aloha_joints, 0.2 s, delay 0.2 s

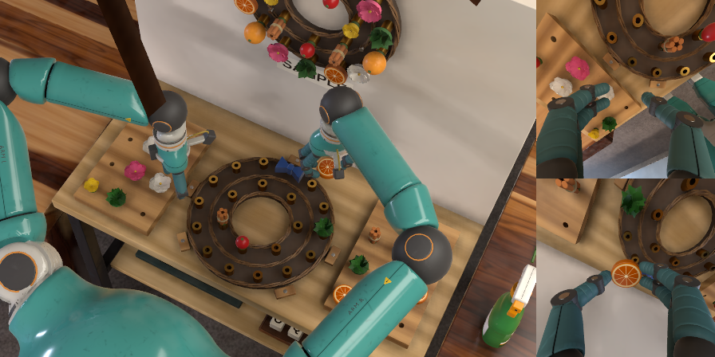R joints 131 53 -87 82 106 -84 -69, 589 -91 948, 9 6 -99, -58 81 0, 37, tips 0 -27 145, 12 26 146, -12 27 146. L joints 141 74 -98 121 -68 79 -63, 428 158 933, 1 0 -100, -70 -71 -1, 44, tips 0 31 145, 12 -30 146, -12 -30 146. Torso joints 365. Base. Camera -286 -397 2428, 46 23 -86, 47 -88 2
[2.464, 1.293, -1.703, 2.117, -1.191, 1.387, -1.093, 0.35, 0.000, 0.031, 0.145, 0.012, -0.030, 0.146, -0.012, -0.030, 0.146, 2.289, 0.931, -1.516, 1.433, 1.856, -1.474, -1.208, 0.29, 0.000, -0.027, 0.145, 0.012, 0.026, 0.146, -0.012, 0.027, 0.146, 0.365, 0.000, 0.000, 0.000]

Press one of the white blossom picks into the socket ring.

[2.425, 1.415, -1.745, 2.116, -1.236, 1.391, -1.311, 0.35, 0.000, 0.031, 0.145, 0.012, -0.029, 0.146, -0.012, -0.029, 0.146, 2.263, 0.826, -1.505, 1.339, 1.838, -1.463, -1.276, 0.18, 0.000, -0.023, 0.144, 0.012, 0.023, 0.146, -0.012, 0.022, 0.145, 0.366, 0.000, 0.000, 0.000]
